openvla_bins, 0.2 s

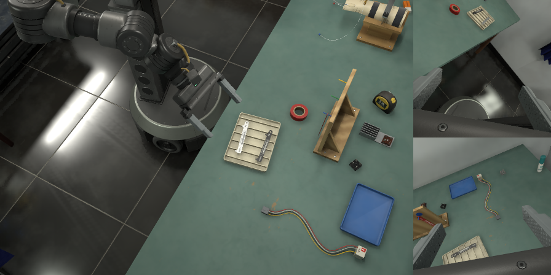R 39 -54 987, 68 68 29, -61 73 -31, 110. L 182 -728 1427, -12 99 8, -95 -9 -31, 110. Base. Camera 1223, -6 -49 -87

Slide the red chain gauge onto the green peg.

133 128 131 128 128 128 255 128 128 128 128 128 128 255 128 128 128
